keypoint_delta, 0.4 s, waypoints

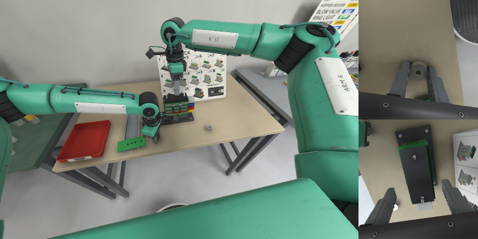R -18 303 481, 0 100 0, -19 0 98, 72. L -108 483 325, 0 100 0, -26 0 -96, 28. Base. Camera 498, 0 73 68, 100 0 0

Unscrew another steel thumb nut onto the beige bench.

R500515500 L500501500496500487504499513 B500500500
